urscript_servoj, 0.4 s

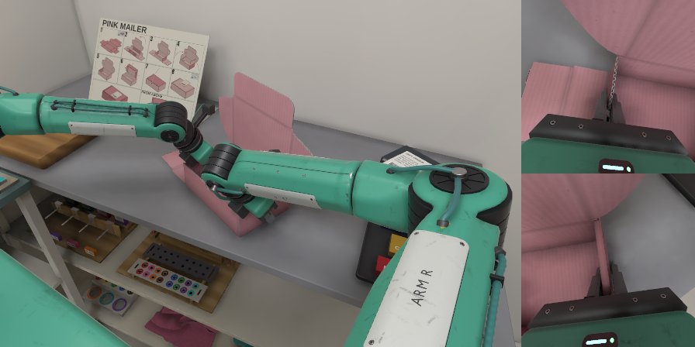R joints 93 7 -106 96 -116 86 -69, 598 34 870, 47 -19 -86, -32 -95 4, 16. L joints 80 51 -90 102 62 -57 39, 686 242 870, 51 -18 -84, -33 -95 0, 6. Torso joints 573. Base. Camera 99 -220 1423, 69 38 -61, 51 -86 4
servoj([1.6308, 0.1255, -1.8541, 1.6742, -2.0301, 1.4998, -1.2019]) # right
rq_move(218) # right
servoj([1.3988, 0.8960, -1.5718, 1.7757, 1.0861, -0.9888, 0.6787]) # left
rq_move(241) # left
set_torso([0.573])
set_base([0.000, 0.000, 0.0000])

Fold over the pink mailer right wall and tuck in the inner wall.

servoj([1.6258, 0.1280, -1.8767, 1.6951, -2.0950, 1.4872, -1.1438]) # right
rq_move(254) # right
servoj([1.4270, 0.9368, -1.5516, 1.8692, 1.0861, -1.0506, 0.7199]) # left
rq_move(217) # left
set_torso([0.572])
set_base([0.000, 0.000, 0.0001])
